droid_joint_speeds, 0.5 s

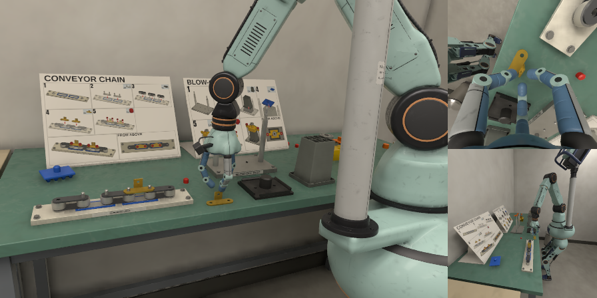R joints -46 26 123 -10 27 55, 268 293 48, 0 0 -100, 100 -2 0, 21, tips 0 -19 146, 16 9 147, -16 9 146. Torso joints 290. Base. Camera -439 609 394, 87 -39 -31, -39 -92 7

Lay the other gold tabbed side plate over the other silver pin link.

[0.01, 0.14, 0.01, -0.08, -0.15, 0.04, 0.85, 0.000, 0.000, 0.000, 0.000, 0.000, 0.000, 0.000, 0.000, 0.000, 0.000, 0.000, 0.000, 0.000]
